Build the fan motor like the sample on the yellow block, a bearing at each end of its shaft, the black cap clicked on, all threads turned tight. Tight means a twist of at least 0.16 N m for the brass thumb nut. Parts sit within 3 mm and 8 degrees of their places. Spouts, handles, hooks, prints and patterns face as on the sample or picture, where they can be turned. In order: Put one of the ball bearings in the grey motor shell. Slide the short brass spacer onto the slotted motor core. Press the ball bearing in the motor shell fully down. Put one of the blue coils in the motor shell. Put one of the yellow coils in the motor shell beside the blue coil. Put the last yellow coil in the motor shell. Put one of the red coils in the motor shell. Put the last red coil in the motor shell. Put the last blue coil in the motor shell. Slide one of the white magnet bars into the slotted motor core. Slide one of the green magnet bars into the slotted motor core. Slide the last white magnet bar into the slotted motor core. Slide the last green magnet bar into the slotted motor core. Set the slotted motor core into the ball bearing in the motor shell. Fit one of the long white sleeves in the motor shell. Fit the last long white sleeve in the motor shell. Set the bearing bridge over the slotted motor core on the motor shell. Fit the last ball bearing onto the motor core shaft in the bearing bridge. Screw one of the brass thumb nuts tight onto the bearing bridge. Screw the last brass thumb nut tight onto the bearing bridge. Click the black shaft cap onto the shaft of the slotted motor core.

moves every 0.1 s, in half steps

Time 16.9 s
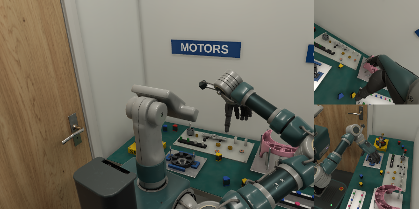C523 R563618475500600500560500580096t515488623i521606624m504606625r487607622l472604602e597599394

R498500499
R498496499
R496490501e500492500
R496480501e500482500
R496470499e502472499
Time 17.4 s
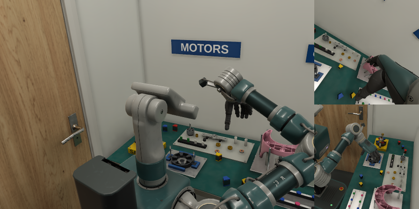C523 R563615475500600500560500580096t515488623i521606624m504606625r487607622l472604602e597597394

R498462499e502464499
R498454499e500458500
R496448501e498454501
R496448501e498454501
R496454499e500458500
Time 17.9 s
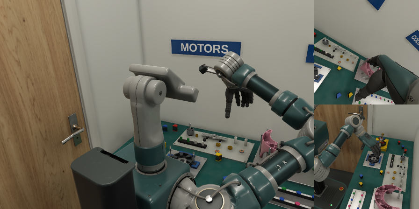C523 R563602475500600500560500580096t515488623i521606624m504606625r487607622l472604602e597586394

R498458499e502462499
R498458499e502460499
R498456499e502458499
R496452499e500454500
R496454501e500456500
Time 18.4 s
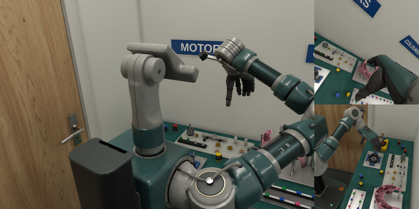C523 R563590475500600500560500580096t515488623i521606624m504606625r487607622l472604602e597574394

R496456501e500458500
R498458499e502462499
R498456499e501460498
R498460499e501460498
R496458499e500460500
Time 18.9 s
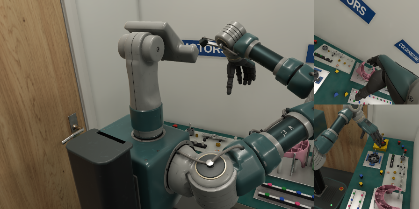C523 R564579475500600500560500580096t515488623i521606624m504606625r487607622l472604602e597563394

R496460499e500462500
R496462501e500464500
R498462501e502464499
R496456499e502460499
R496454499e502458499
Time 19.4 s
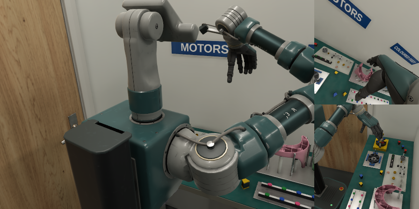C523 R563568475500600500560500580096t515488623i521606624m504606625r487607622l472604602e597552394

R496456499e502458499
R496456499e502458499
R498456499e501458498
R498460499e501460498
R496468501e504466499
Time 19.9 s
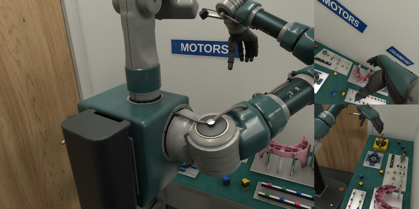C523 R564557475500600500560500580096t515488623i521606624m504606625r487607622l472604602e597540394

R496478501e502476499
hold
hold
hold
R496496499
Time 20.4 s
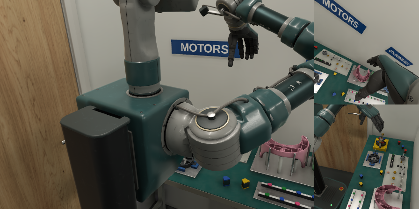C523 R564556475500600500560500580096t515488623i521606624m504606625r487607622l472604602e597537394

hold
hold
B501503501
B505511505
B510523510
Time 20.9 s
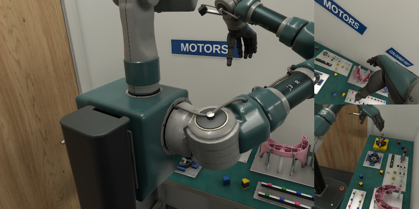C523 R562555477500600500559500581096t515488623i521606624m504606625r487607622l472604602e596537396

B515535514
B519545518
B522552521
B524558524
B524561525
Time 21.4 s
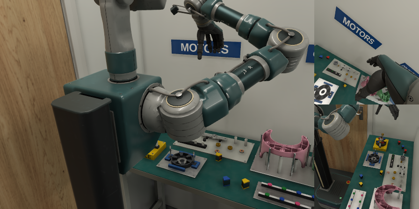C523 R538556509500600500553500585096t515488623i521606624m504606625r487607622l472604602e580537427

B525561525
B524559524
B523555523
B520549521
B517541517
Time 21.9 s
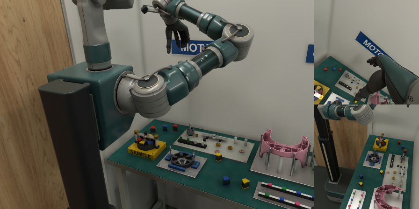C523 R510556540500600500545500589096t515488623i521606624m504606625r487607622l472604602e558537463

B513532513
B509521508
B504510504
hold
hold
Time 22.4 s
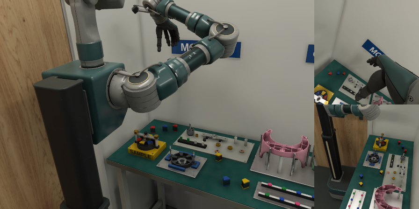C523 R502555547500600500544500590096t515488623i521606624m504606625r487607622l472604602e550537475

hold
hold
hold
hold
hold
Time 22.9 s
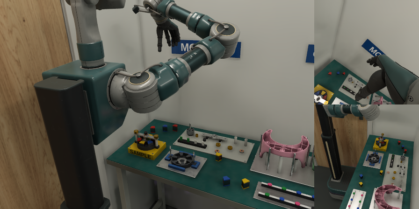C523 R502555548500600500544500590096t515488623i521606624m504606625r487607622l472604602e550537475

hold
hold
Ri499500500m500496500
Ri497500500m500476497r500484501l500495502
Ri496500500m501449480r500456492l502471507
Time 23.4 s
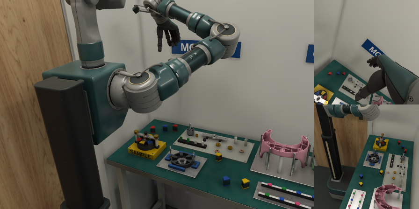C523 R502555548500600500544500590095t515488623i519606624m504592624r487598623l472601604e550537475

Ri495500500m502444456r502437465l506442492
Rm502464456r503451448l507441464
Rm501487472r502477456l505465455
Rm501497491l501491465
Rm500499495r500500495l500500488
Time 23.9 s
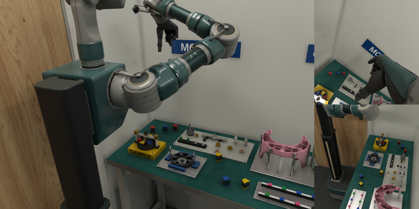C523 R502555548500600500544500590071t515488623i515605624m506544578r490540570l478539563e550537475

Rr500500498l501500498
Rr500500498l501500498
R496500499l500501497
Rr500500498
hold
Rr500501499
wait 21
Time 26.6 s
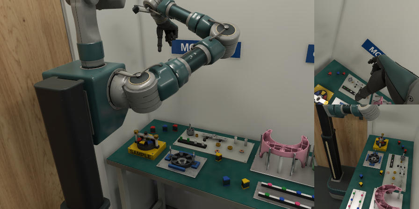C523 R502555548500600500544500590072t515488623i515605624m506544575r490540566l478539560e550537475

R498538499
R498578499
R498604501
R498608501
R498612499
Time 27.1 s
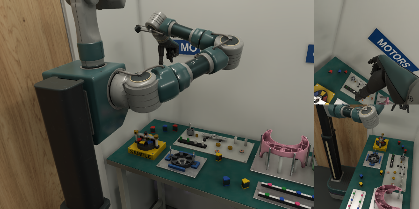C523 R502578548500600500543500590072t515488623i515605624m506544575r490540566l478539560e554547474

R498612499
R498612499
R496612501
R498612501
R498612501
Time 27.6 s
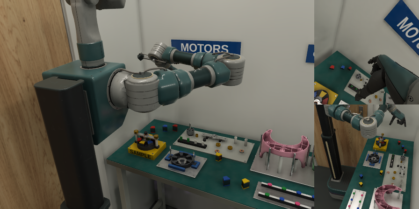C523 R502608548500600500543500590072t515488623i515605624m506544575r490540566l478539560e556562472

R498612499
R498610499499502498500
R498602499
R498586501
R498550499
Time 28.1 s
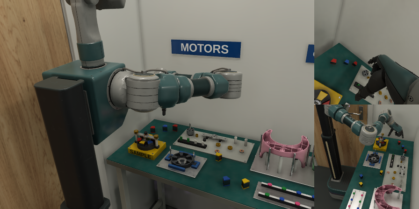C523 R502635548500600499544501590072t515488623i515605624m506544575r490540566l478539560e555576472

R498516499
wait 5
R496498499
hold
hold
R498498499
hold
hold
hold
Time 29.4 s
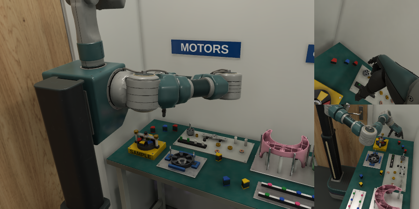C523 R502635547500600499544500590072t515488623i515605624m506544575r490540566l478539560e555577472

R495500497501500502500
R490504494498500507500
R485508490497502511500
R481510484494504516500e508498490
R474512480492504523500e506498490
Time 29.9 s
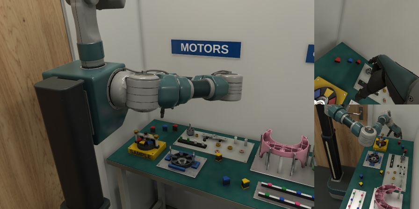C523 R499636545492600497545506589072t515488623i515605624m506544575r490540566l478539560e556578471

R469512475491506527500e507498488
R461512471488508534500e508504483
R456510468485510539500e509504481
R452506467485514543500e509504481
R449500464483516546500e511502479
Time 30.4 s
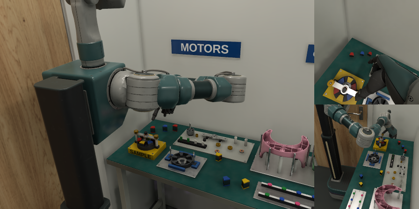C523 R488639538461591488546531583072t515488623i515605624m506544575r490540566l478539560e558578467

R447492462480520551500e512506474
R443484463477524556500e512502474
R441474466475528560500e511504472
R442464470473532563500e513502470
R448454474469536564500e512504468
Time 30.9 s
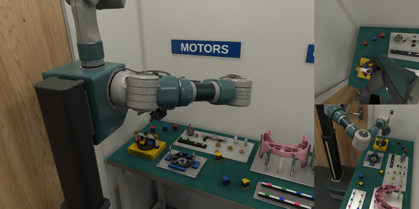C523 R472632528418556486537570561072t515488623i515605624m506544575r490540566l478539560e561579460

R454444483468538566500e512506466
R463436493464542569500e513504463
R474430503461548570500e511504464
R488426511459550571500e511502462
R503426520457552571500e512498460
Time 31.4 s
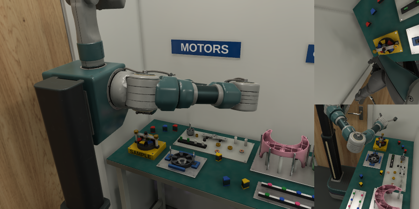C523 R464613528402496517500597523072t515488623i515605624m506544575r490540566l478539560e564580451

R520432530452556570500e510502460
R537438538449558571500e508502461
R552448540447558572500e508502459
R566462540446558570500e506502459
R577476540444558571500e506502459
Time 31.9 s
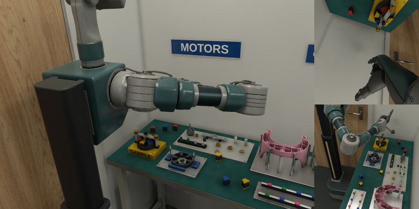C523 R477597541442465573442581493072t515488623i515605624m506544575r490540566l478539560e566578441

R583490534442558571500
R588504527442558569500
R588518518443558567500
R587528508443556567500
R582538497443554565500e503496464
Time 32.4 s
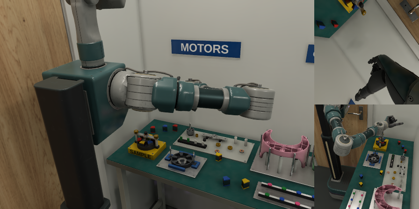C523 R504600549505498600404528506072t515488623i515605624m506544575r490540566l478539560e567577432

R575546485444552562500e501498465
R563552473445550560500
R555554465447550557500
R545554457448548555500
R535552452452544552500
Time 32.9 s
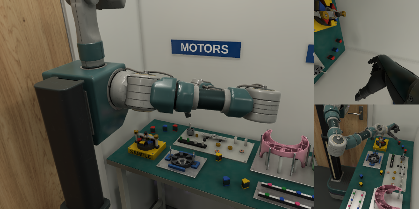C523 R522617540533557575412489547072t515488623i515605624m506544575r490540566l478539560e568575424

R525548446455542547500
R516544444455538543500e498496476
R506538445457534540500
R500532446460532537500
R496526447465530532500
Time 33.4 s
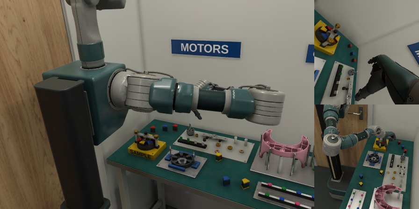C523 R527629524523591534440485579072t515488623i515605624m506544575r490540566l478539560e567573418

R493522450468526529500
R490518455472522526500
R490512461475518521500
R491508467478516518500
R491506473483512515500
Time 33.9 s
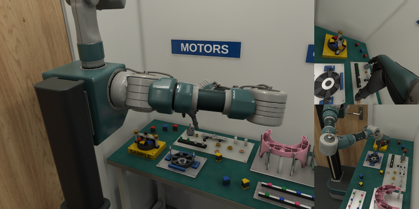C523 R525634512505600507460496591072t515488623i515605624m506544575r490540566l478539560e567572414

R491504480488508509500
R493502487491504506500
hold
R498498499498502501500
hold
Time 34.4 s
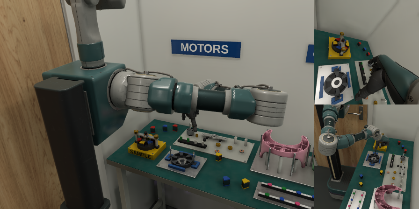C523 R524635509500600500464500593072t515488623i515605624m506544575r490540566l478539560e567572413

hold
R496500499
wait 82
R502498499i500498501
R520494505500498500500t500506502i500488502
R542490510502496499500t500511501i500483499
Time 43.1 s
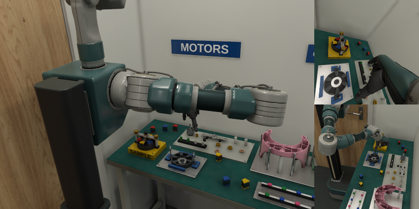C523 R525635509500600500464500593069t515489623i515602625m506544575r490540566l478539560e567571413

R568492515502496499500t500511501i500486497
R586500519502494499500t500511499i500490490
R591518522502492499500t500509496i501490484
R582540520502490499500t500511490i501489486
R562568515502490499500t500512484i501490492
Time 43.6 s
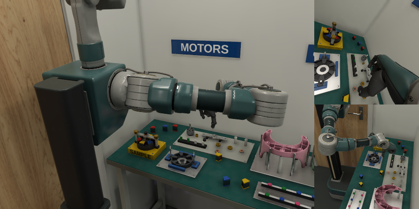C523 R547638514499600501458499591039t516507621i516578610m506544575r490540566l478539560e567572414

R542588510502490499500t500510486i500497498
R529598507502490499500t501511491i501495500
R526598505502492499500t499501500i500497499m500500499
R522592505502492499500t501508499i502488496m500500497r500500497l501500498
R520580505501494498500t501503499i500499500m501500500r500500499l501500500
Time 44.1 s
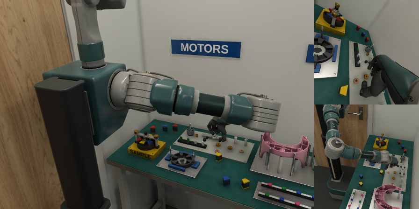C523 R556663517498600502450497587023t516519609i517570607m506544574r490540566l479539559e566582421

R516564504501496498500t501507496i501495499m500500499l500500499
R511548503t501514494i501490496m500500498r500500498l500500498
R504526501t500499500i499503501m500500501r500500501l500500501e497510513
Rm500500502
Rm500500502l500500502
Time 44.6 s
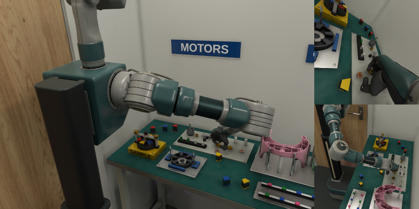C523 R559674517499600503449497586014t517526605i517567607m506543574r490540565l479539559e565587426

Rt500497501m500500501
R498496499500496500500i500501500
R493492498500478500500
R488490495500460500500
R485498491498454501500
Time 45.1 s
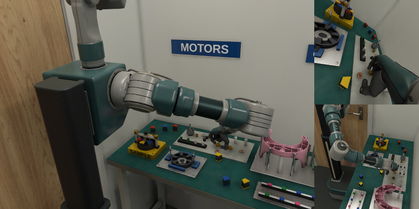C523 R558673517498600502436497577019t517523606i517571607m506543574r490540566l478539560e565588427

R483506490498458501500
R488504493500474500500
R493500498500490500500
hold
hold
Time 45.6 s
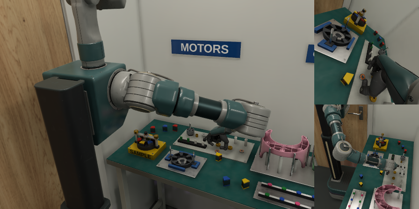C523 R556674516498600501422497562019t517523606i517571607m506543574r490540566l478539560e564591431

R498510499
R499522498499502498500
R499526498
R498520499
R498514499
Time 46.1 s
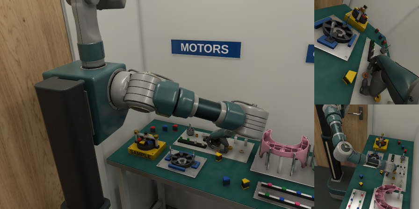C523 R556679515498600501422498563019t517523606i517571607m506543574r490540566l478539560e563593432

R498510499
R498508501
R498504501
R498502499
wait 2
Rt500505500i500495500
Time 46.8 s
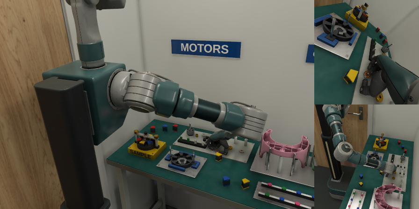C523 R557681515498600501423498563019t517523606i517571607m506543574r490540566l478539560e563594432

hold
hold
Ri501495500
hold
Rt501501501i501496501
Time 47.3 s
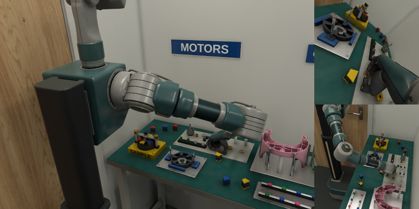C523 R557681515498600501423498563010t517528606i518564607m506543574r490540566l478539560e563594432

Rt500502501i500496501
Rt501503501i500495501
Rt500500499i500499499
Rt501503498i501497498m500500498r500500498l501500498
Rt501505497i501496496m500500497r500500497
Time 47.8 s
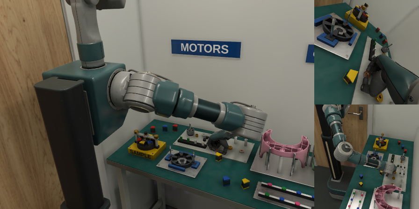C523 R557681515498600501422498563008t517529606i518562607m506543574r490540566l478539560e563594432

Ri501495498m500500497l501500497
R496496499t501505499i501493498m500500497r500500497l501500497
R496488499t500504499m500500497r500500497
R491474498m500500497r500500497l501500498
R484458494500504500500t500505497m500500497r500500497l500500498e510474483
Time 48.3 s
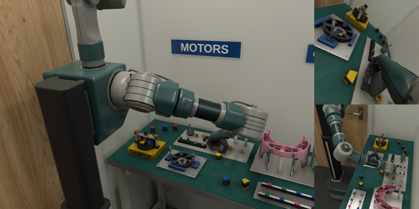C523 R556679515498600501422498563007t517530607i518561608m507544569r490540561l479539555e563593431

R474442488500508500500e515460469
R463428485500510500500m500500497r500501497l500500498
R452420482500514500500
R441420478500518500500m500500497r500501498l500501498
R429434473500520500500
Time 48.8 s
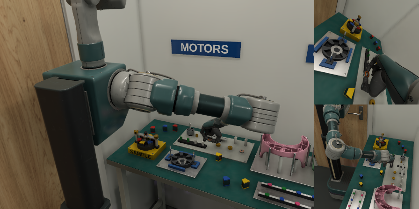C523 R546660511499600502430498571007t517531607i518562608m507544565r490541558l479540553e566581420

R415458469501520502500
R406480465499520502500m500501498r499501499l500501499
R403496463498520501500
R408514464498520501500
R417536468500520500500m500501500r500502499l500501499
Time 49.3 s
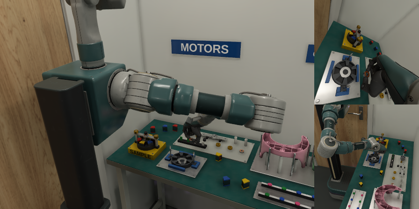C523 R523655502499600501444498583007t517531607i518562608m507545563r490542557l478541551e566577412

R438556477501516502500
R468568490501512502500
R491568496500510500500
R498558499
R498538499500504500500
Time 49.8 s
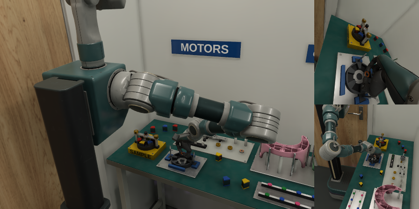C523 R515671499498600502454498589008t517531607i518562608m507545563r490543556l478542550e564586414

hold
hold
hold
R496500499499500496500
R493502498496500491500
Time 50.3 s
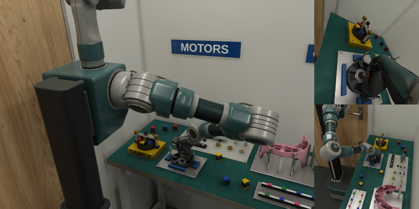C523 R515673499499600501455498589008t517531607i518562608m507545563r490543556l478542550e564587415

R490504494491500488500
R490502494491500488500
R493504496493500489500
R495506497
R498508499
